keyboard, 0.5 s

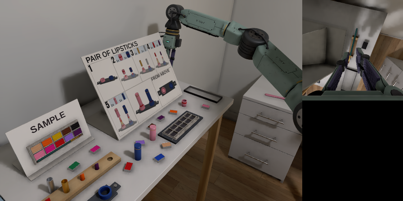R 89 433 1075, -10 99 -12, 41 15 90, 20. Base. Camera 529, 1 51 86, 100 -2 0

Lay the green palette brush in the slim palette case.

> a5 f44 s6 k2 e11 l1
